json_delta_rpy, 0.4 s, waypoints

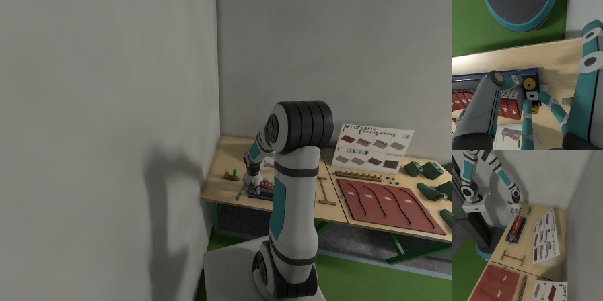R 452 -94 878, -4 -13 -99, 100 6 -5, 41, tips 0 -29 147, 111 -36 130, 17 23 146, -17 23 147, -110 -36 130. Base. Camera 22 168 1634, 70 -16 -69, -23 -97 0

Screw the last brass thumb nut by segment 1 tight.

{"arm": {"position": {"x": 1.5, "y": -2.4, "z": 0.0}, "rotation": {"roll": 0.8, "pitch": -0.2, "yaw": 37.1}, "index": {"index_x": 0.1, "index_y": 0.0, "index_z": -0.1}, "middle": {"middle_x": -0.2, "middle_y": 0.0, "middle_z": 0.0}, "ring": {"ring_x": 0.0, "ring_y": -0.2, "ring_z": 0.0}, "little": {"little_x": -1.3, "little_y": -1.3, "little_z": -1.4}}, "base": {"forward": 0.1, "left": -0.3, "turn_left": 0.0}}
